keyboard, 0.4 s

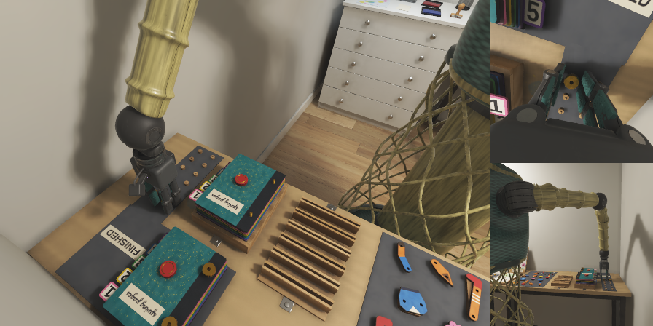R -185 547 390, 1 100 1, -85 0 52, 33. Base. Camera 1375, 2 72 69, 100 -3 0

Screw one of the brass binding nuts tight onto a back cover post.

> d1 f2 w1 x21
